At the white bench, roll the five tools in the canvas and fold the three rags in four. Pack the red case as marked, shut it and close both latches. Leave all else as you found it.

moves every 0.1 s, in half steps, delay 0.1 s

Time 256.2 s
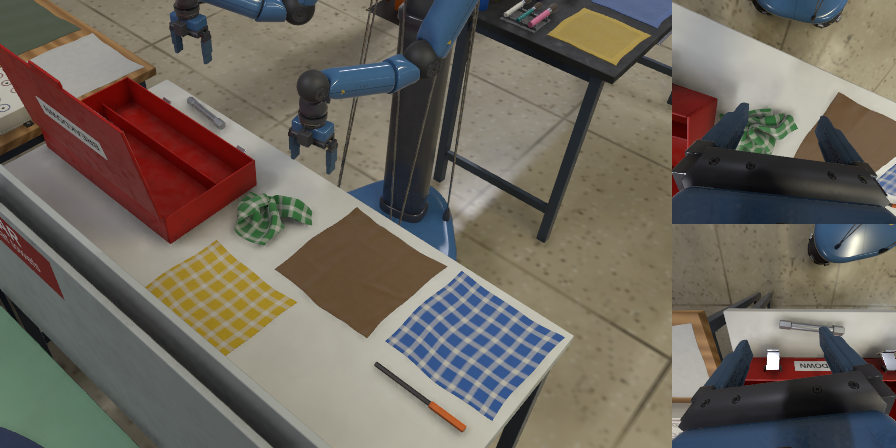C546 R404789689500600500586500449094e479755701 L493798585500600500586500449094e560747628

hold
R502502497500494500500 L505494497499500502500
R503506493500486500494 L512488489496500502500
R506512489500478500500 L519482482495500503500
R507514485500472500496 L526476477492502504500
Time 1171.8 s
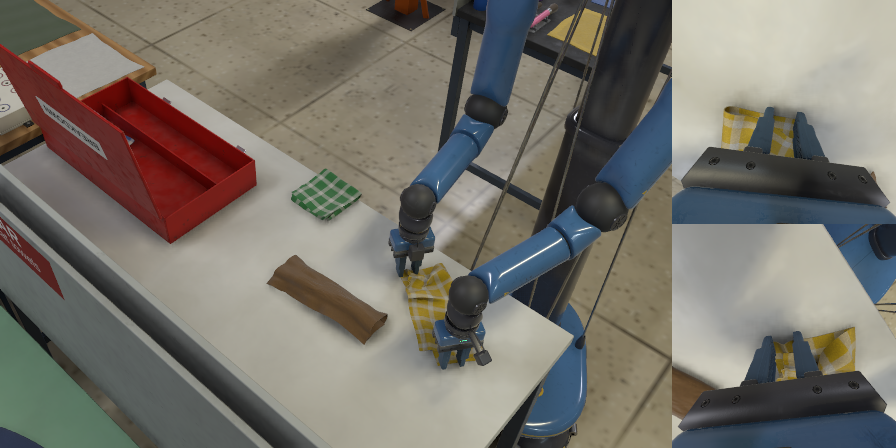C546 R551826522500600500597501524027e596755588 L571826459500600500402500480025e637743496

R500506500500500500496
hold
hold
hold
R500504500502500501494 L500506500499500502495
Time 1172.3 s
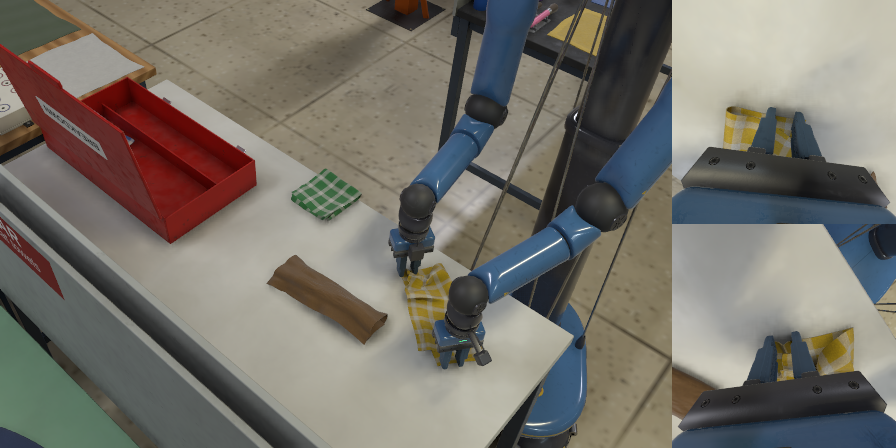C546 R551826522500600499597500524023e596755588 L571826459500600500402500480024e637743495

hold
L503506500500500500495
R497506500
L500508500
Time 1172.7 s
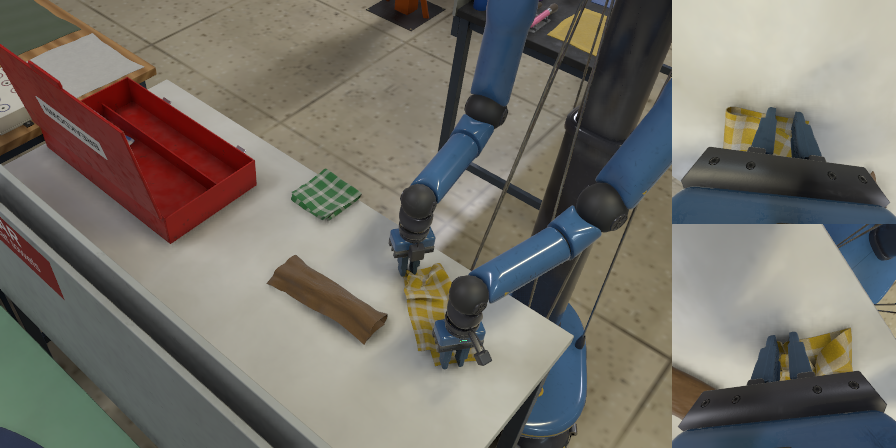C546 R551826522499600500597501524017e596755588 L571826459500600500402500480024e638743496

R500504500
R500504500500500500496 L500506500500500500494
hold
hold
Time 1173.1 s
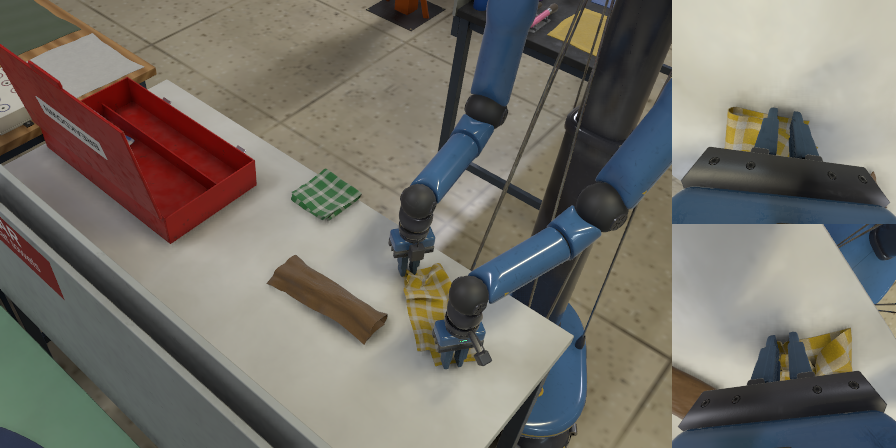C546 R551826522499600500597501524017e596755588 L571826459500600500402500480020e637743495

R500506500
hold
hold
R499506502501500498496 L500506500499500502496
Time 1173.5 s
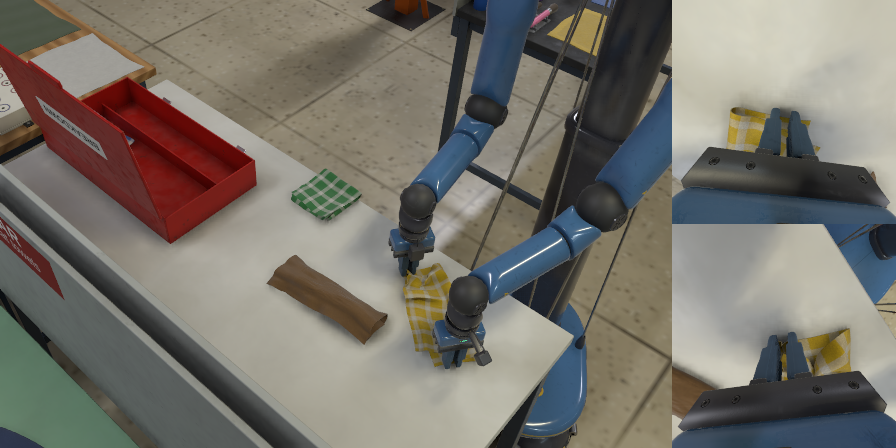C546 R551826522499600499597501524013e596755588 L571826459500600500402500480014e637743496

hold
L502508501
hold
R500506500502500501497 L502506501500500500497
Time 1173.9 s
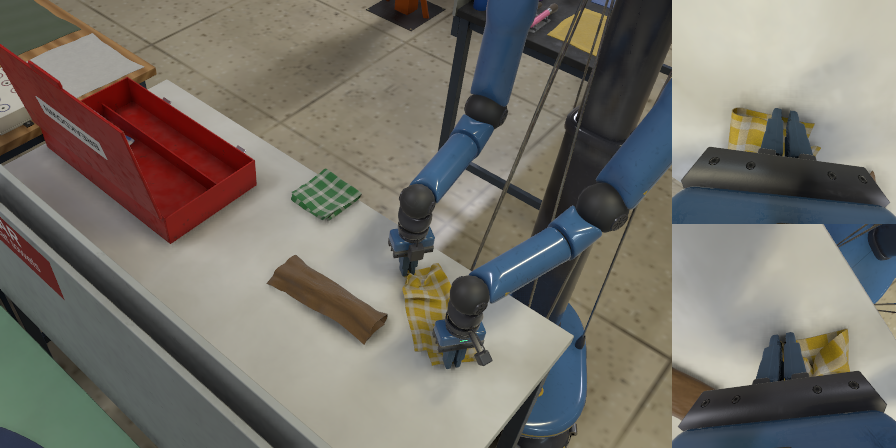C546 R551826522500600500597500524008e595755588 L571826459499600500402499480010e638743496

L500506500501500498497
R500506500500500500504 L500508500500500500504
hold
R499506502500500500495 L502506501500500500495
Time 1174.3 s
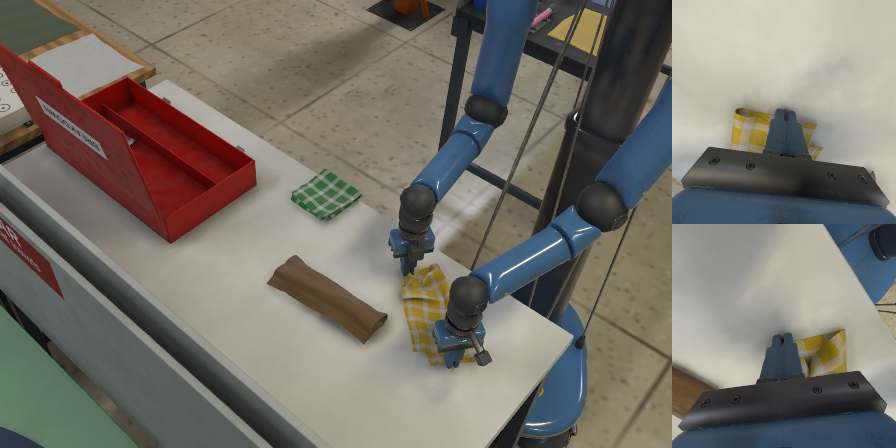C546 R551826522500600500597501524003e596755588 L571826459499600500402499480004e638743496

hold
L500508500
hold
R500504500
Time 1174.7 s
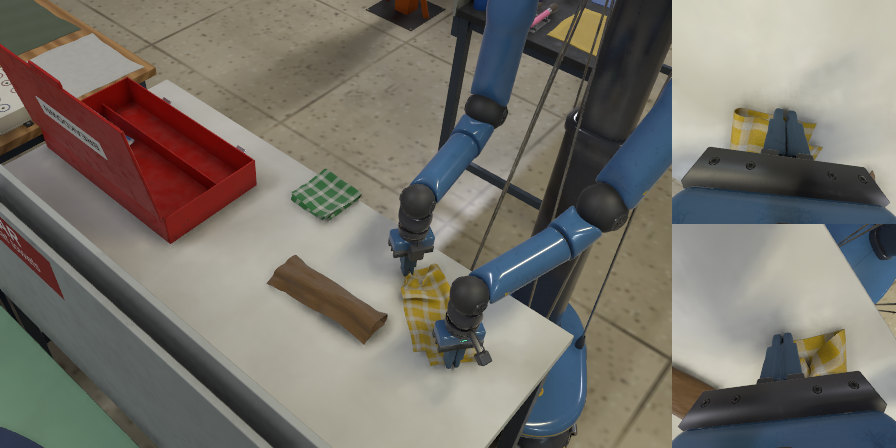C546 R551826522500600499597501524002e596755588 L571826459499600500402499480001e638743496

R500506500
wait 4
L500498500500500500510
L499496502500498497520
L494494501
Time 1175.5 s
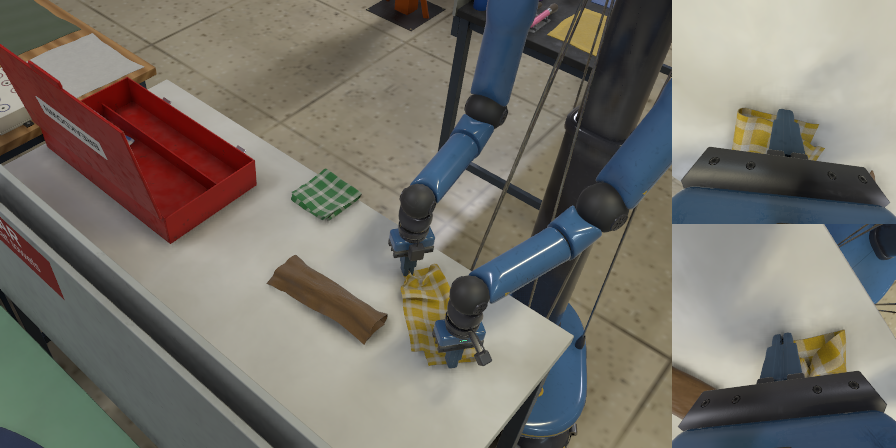C546 R551826522500600499597501524002e596755588 L571826459499600500402499480000e638743496

L488488498498500499535
L486486499500502500500
L484486500500502500513
L487490500500502500500
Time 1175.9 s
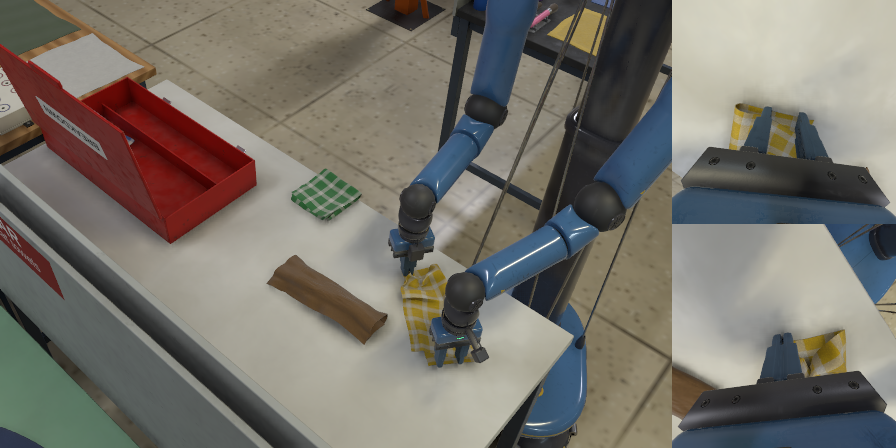C546 R551826522500600499597501524002e596755588 L569824459500600500402500480035e636742495

L490494500500502500500
hold
hold
L498500499
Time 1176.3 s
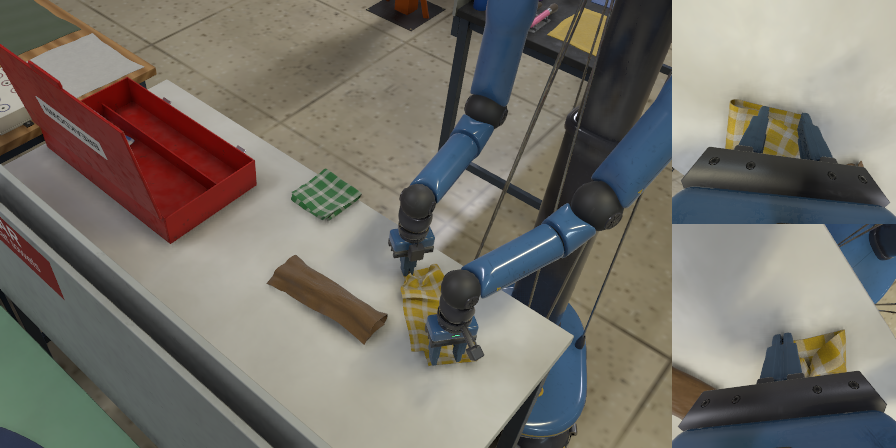C546 R551826522500600499597501524002e596755588 L567822459500600500402500481042e635741495

hold
L498500499500502500497
L498502499500506500500
L498504499501512498500
L498506496501520498495
L498508496501524498492
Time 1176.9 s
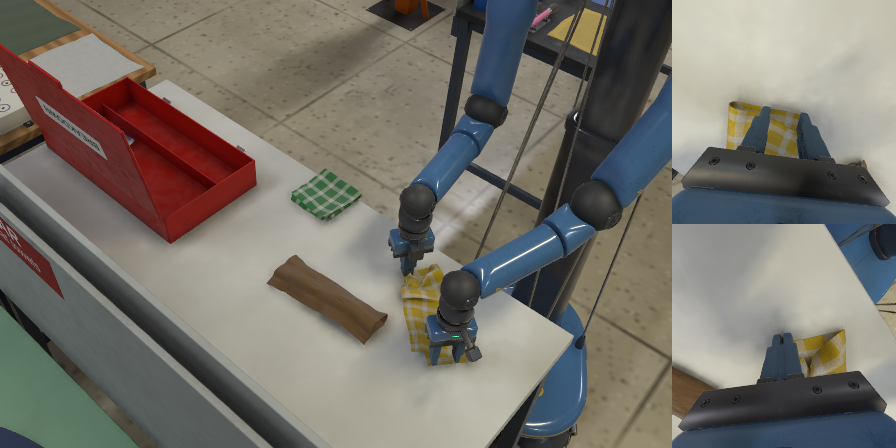C546 R551826522500600499597501524002e596755588 L567823459501600500401501486039e634741495

L500510497501520498500
L498512499500514500500
L498512499
L498508499
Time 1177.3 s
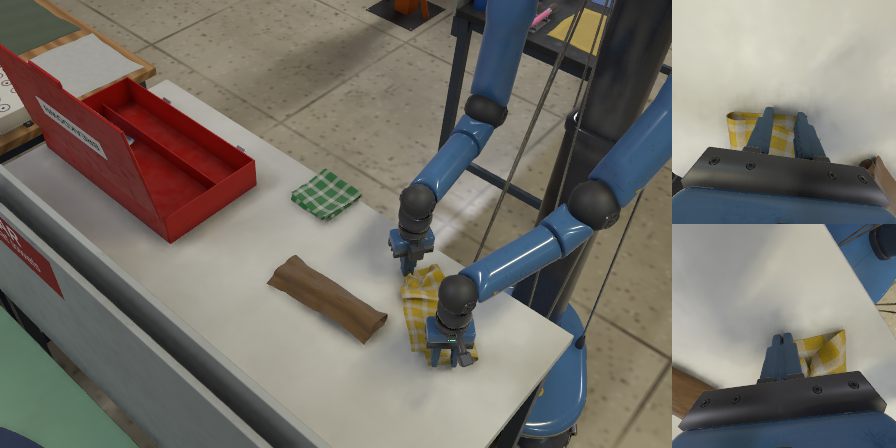C546 R551826522500600499597501524002e596755588 L567825458502600500400502501031e632740493

L498504499
hold
hold
hold
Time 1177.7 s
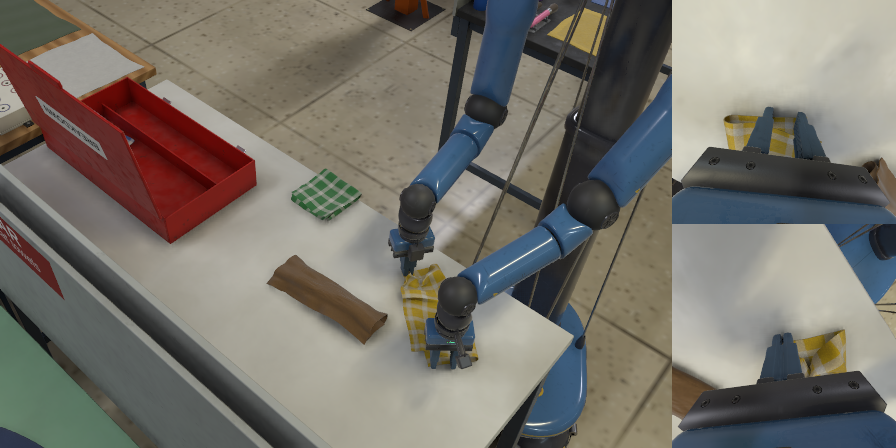C546 R551826522500600499597501524002e596755588 L567826458501600500400501502031e632739493

L500502500
L500504500
L498504499
L500504500
L500504500500500497493
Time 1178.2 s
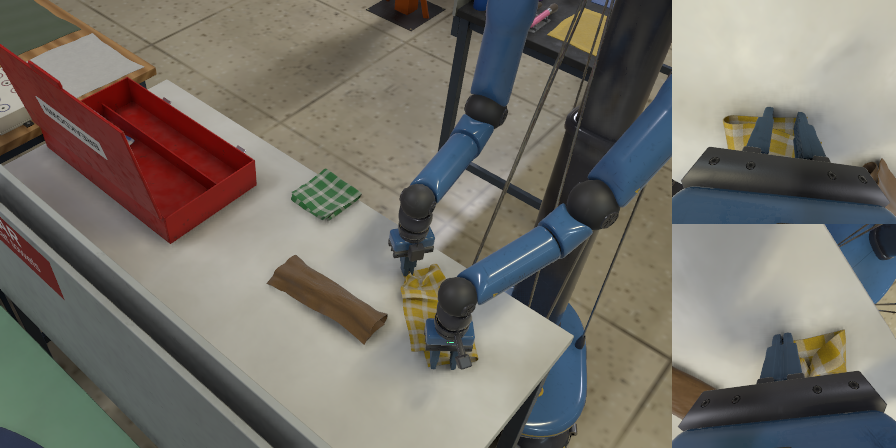C546 R551826522500600499597501524002e596755588 L567826458501600500400501502031e631739493

L500506500
hold
L502506501500500500504
hold
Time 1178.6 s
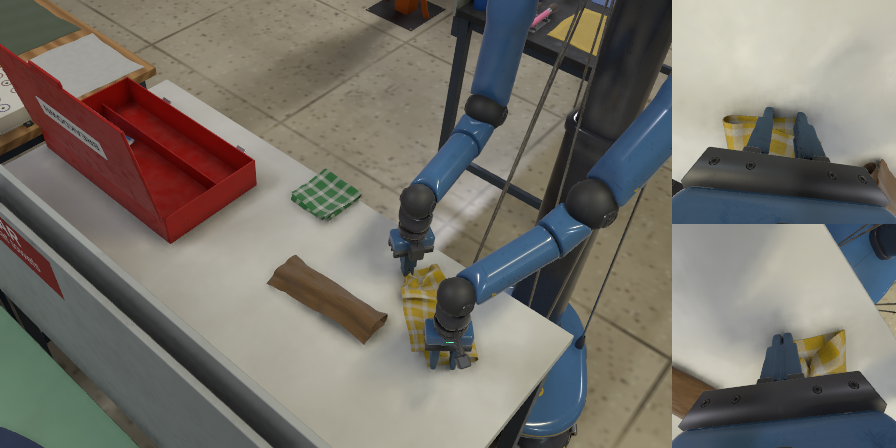C546 R551826522499600499597501524002e596755588 L566826458502600500400502502027e631738493

L503506500
L503506500501500498495
hold
hold
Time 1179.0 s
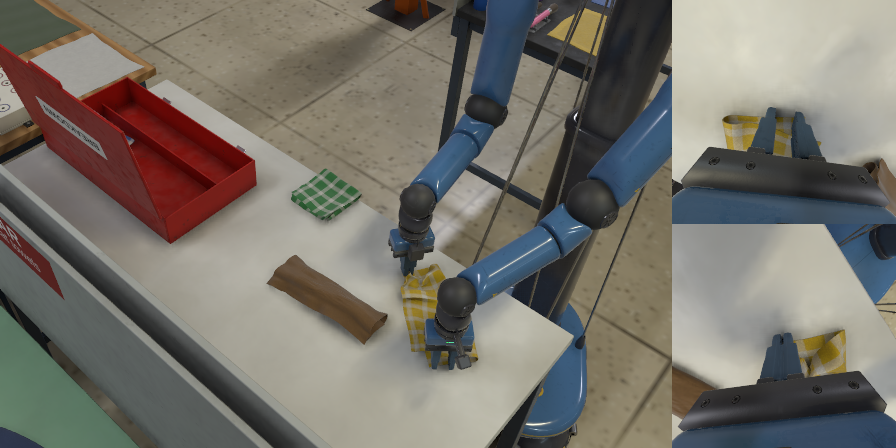C546 R551826522499600499597501524002e596755588 L566827458501600500400501502024e631739493

hold
L503508500498500499495
hold
L503506502
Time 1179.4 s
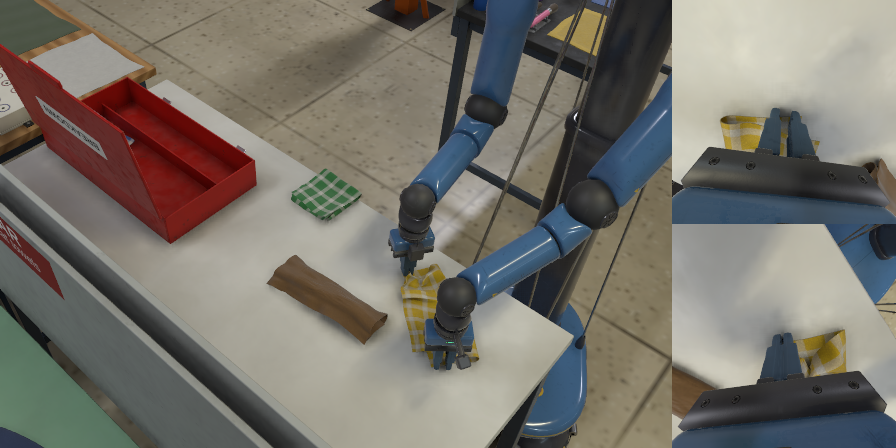C546 R551826522499600499597501524002e596755588 L566827458501600500400501502015e631739493

hold
L503506500501500498495
hold
hold
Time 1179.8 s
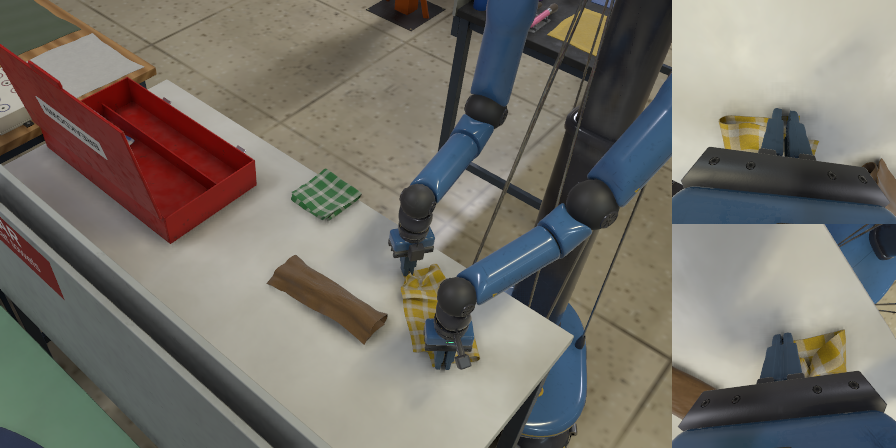C546 R551826522500600499597501524002e596755588 L566827458501600500400501501009e631739493

hold
L503508500498500499497
hold
L503506502501500498504
hold
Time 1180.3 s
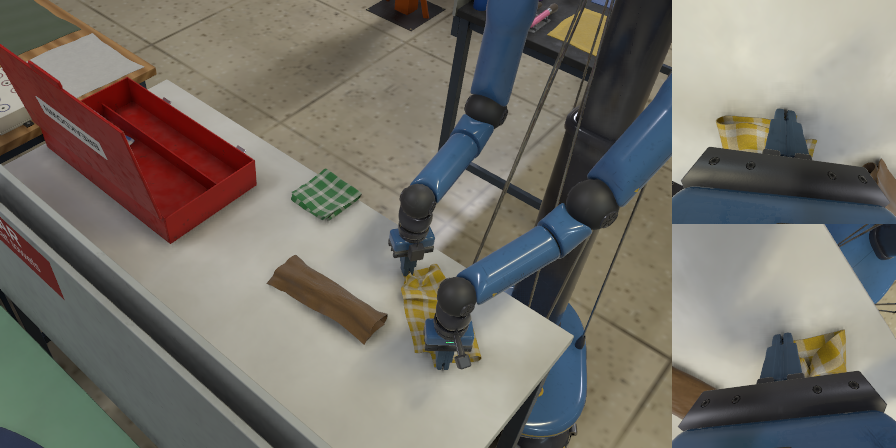C546 R551826522499600499597501524002e596755588 L566827458501600500400501501004e631739493

L503506500501500498495
hold
L503508500498500499500
hold
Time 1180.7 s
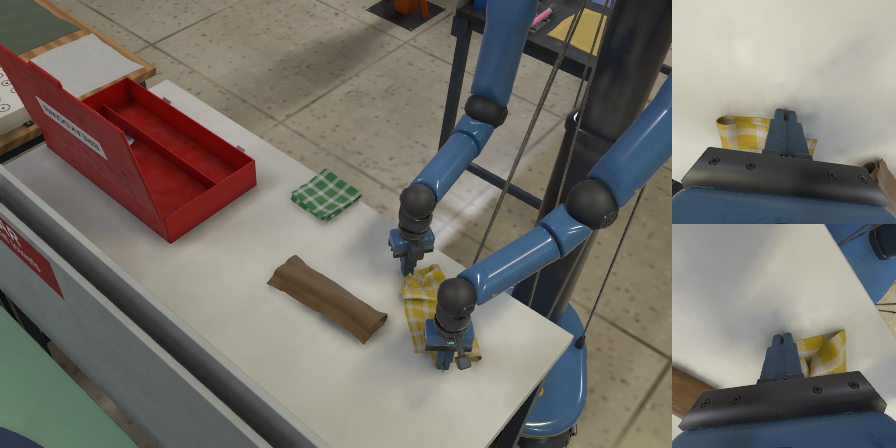C546 R551826522499600499597501524002e596755588 L566827458502600501400502501005e631738493

L502506501
hold
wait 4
L500498500500500500500
L500496503
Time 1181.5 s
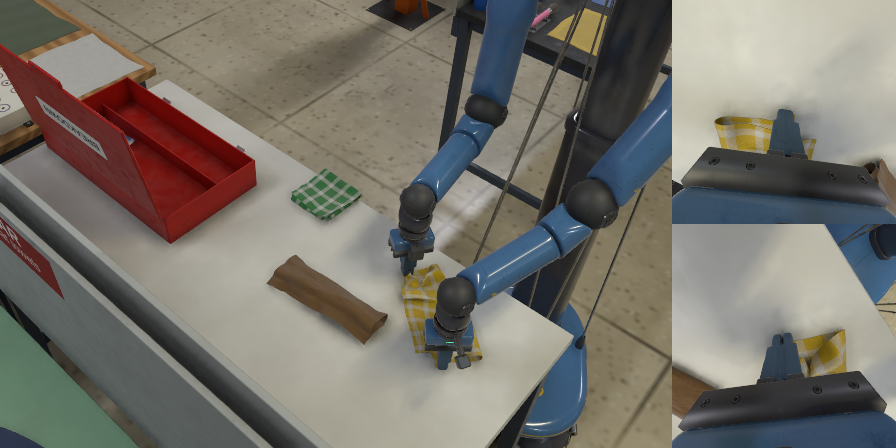C546 R551826522499600499597501524002e596755588 L566826458502600500400502501000e631739493

L498490503502502501500
L495484503500500503500
L493482505500498503500
L492484507500496500500
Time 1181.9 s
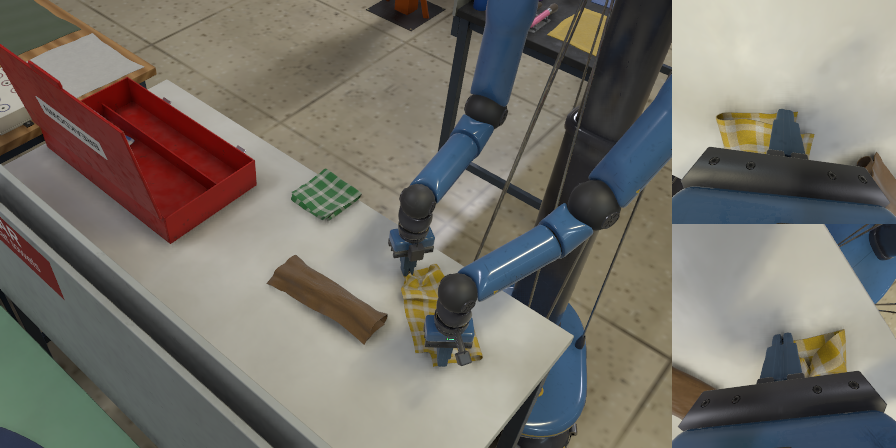C546 R551826522500600499597501524002e596755588 L566824459500600500400500501000e632740494

L492484507500494500500
L492484507
L493488505501496498500
L495492503
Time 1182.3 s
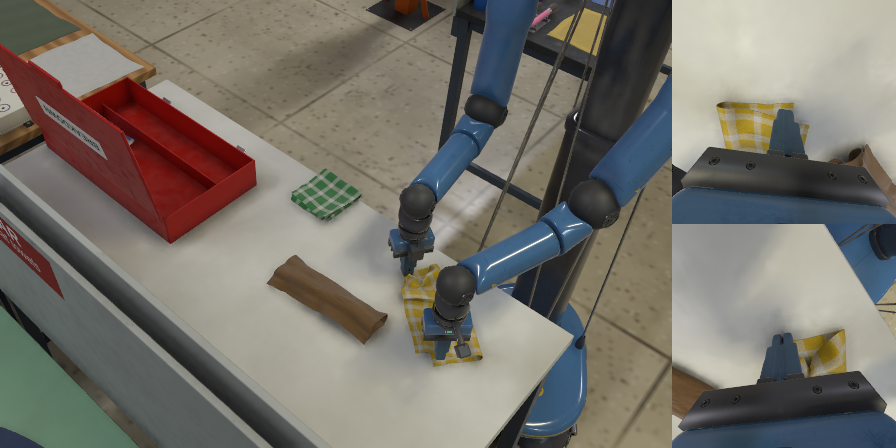C546 R551826522500600499597501524002e596755588 L564820460500600500400500498000e633741495

L497494500
hold
L500500500
hold
L497502500
L495502503
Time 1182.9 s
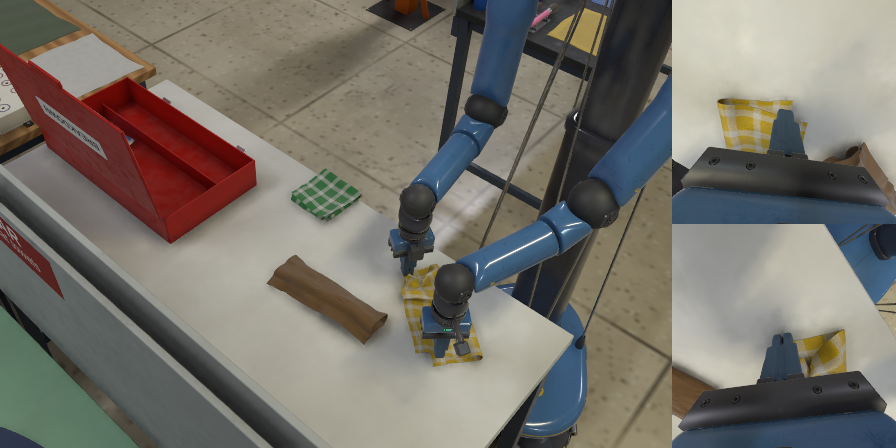C546 R551826522500600499597501524002e596755588 L564819460501600501400501497000e632740495

L491504505
L488506508499500502500
L487506510
L484506510
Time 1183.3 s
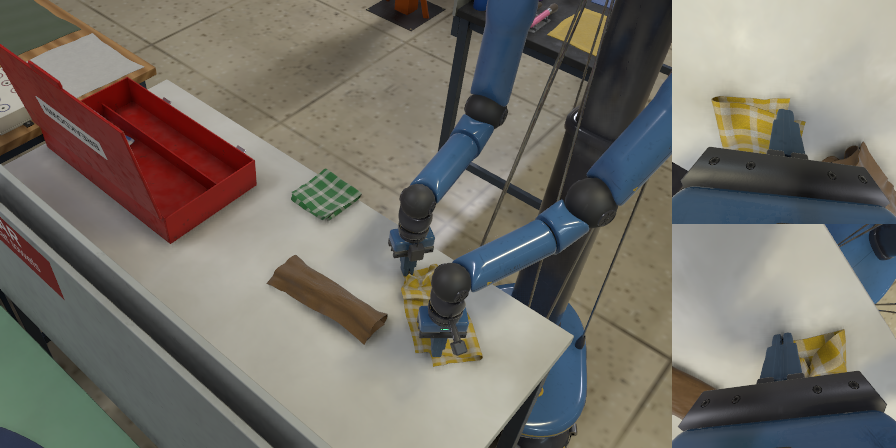C546 R551826522500600499597501524002e596755588 L562820462500600500400500497000e631739495

L484506510
L486508512500498500500
L484508510
L484506510
